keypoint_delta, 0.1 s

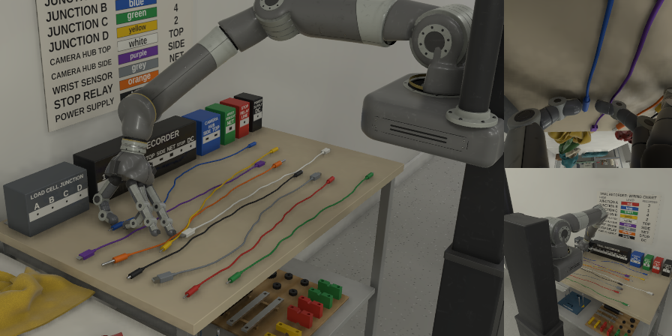R -290 756 1383, -15 90 -41, 87 -8 -49, 20, tips 0 -22 156, 30 125 156, 0 22 160, -30 125 157. Base. Camera 761, 1 40 92, 100 -3 0

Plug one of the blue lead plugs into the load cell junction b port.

R500504501494500502505498496t500494504i500499501m500500500r500500500 B500500500
